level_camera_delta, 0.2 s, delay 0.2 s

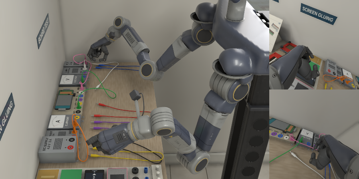R -184 885 1600, -7 98 -19, -99 -3 17, 6, tips 18 32 106, 18 62 108, 6 44 74, -10 40 66, -21 39 60. L -114 756 871, -52 59 62, 76 0 65, 14, tips 17 -27 106, 17 -68 108, 6 -44 74, -10 -40 66, -21 -39 60. Base. Camera 999, 0 55 84, 100 -1 0

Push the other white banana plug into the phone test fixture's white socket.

R515536483462520505499t500500500i500500500m500500500r499500499l500500500 L500500500500500500501t499500500i500500500m500500500r500500500l500500500 B500500500
